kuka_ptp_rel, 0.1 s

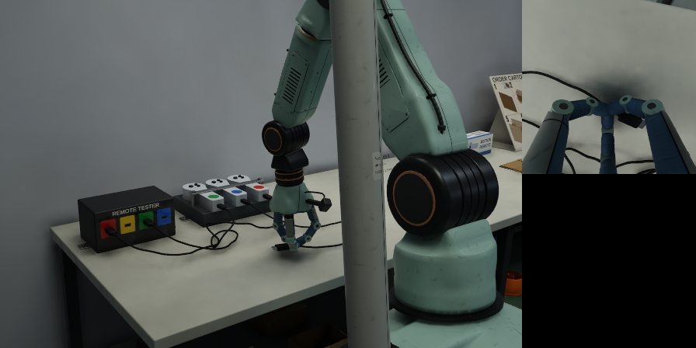R joints 3 22 125 -13 27 -63, 363 -49 18, -4 -11 -99, 31 94 -12, 0, tips 0 -6 132, 7 2 133, -7 1 133. Torso joints 258. Base. Camera -528 681 525, 78 -56 -29, -58 -82 1

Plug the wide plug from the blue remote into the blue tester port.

GRIP(30.8)
